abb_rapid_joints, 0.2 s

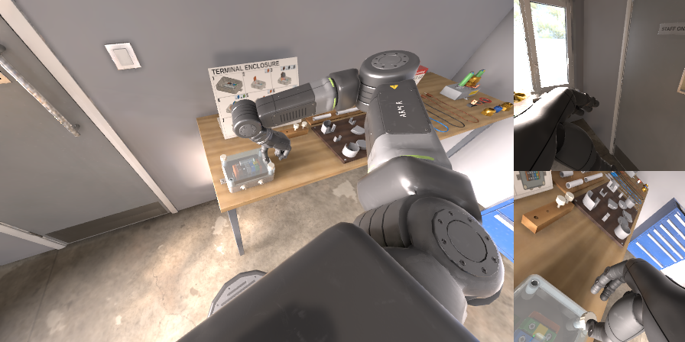R joints 104 51 -114 116 79 -108 159, 383 -319 110, 0 0 -100, -11 -99 0, 34, tips 12 21 124, 25 70 125, 5 69 125, -10 42 58, -22 41 53. L joints 77 122 -30 139 76 -72 102, 295 445 448, 74 -9 -66, -40 -86 -33, 96, tips 15 12 123, 21 -106 124, 4 -106 125, -13 -107 122, -28 -104 102. Torso joints 345. Base. Head -32 50. Camera 60 -39 552, 53 -34 -78, -54 -84 1
T_ROB_R: MoveAbsJ [103.9,50.6,-114.5,115.6,79.0,-108.5,159.3], vmax, fine, tool0;
T_ROB_R: g_MoveTo 33.9;
T_ROB_R: Set_thumb [11.9,20.9,123.8];
T_ROB_R: Set_index [25.2,70.3,125.4];
T_ROB_R: Set_middle [5.1,69.2,124.9];
T_ROB_R: Set_ring [-10.0,42.3,58.3];
T_ROB_R: Set_little [-21.8,41.1,52.5];
T_ROB_L: MoveAbsJ [76.5,121.5,-29.6,139.0,75.7,-71.5,101.8], vmax, fine, tool0;
T_ROB_L: g_MoveTo 96.0;
T_ROB_L: Set_thumb [15.0,12.0,123.1];
T_ROB_L: Set_index [21.1,-105.6,124.2];
T_ROB_L: Set_middle [4.0,-106.2,125.3];
T_ROB_L: Set_ring [-12.6,-106.9,121.5];
T_ROB_L: Set_little [-28.2,-104.4,102.2];
Set_torso [345.2];
Set_base [0.0,0.0,0.0];
Set_head [-32.3,50.5];

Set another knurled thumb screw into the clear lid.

T_ROB_R: MoveAbsJ [109.9,59.5,-119.2,117.8,65.3,-99.5,131.8], vmax, fine, tool0;
T_ROB_R: g_MoveTo 41.5;
T_ROB_R: Set_thumb [14.9,18.9,123.8];
T_ROB_R: Set_index [24.2,74.3,125.4];
T_ROB_R: Set_middle [6.1,74.2,124.9];
T_ROB_R: Set_ring [-10.1,40.6,63.4];
T_ROB_R: Set_little [-20.7,39.4,57.2];
T_ROB_L: MoveAbsJ [76.5,121.5,-29.4,139.0,75.8,-71.6,101.8], vmax, fine, tool0;
Set_base [0.0,-0.2,0.0];
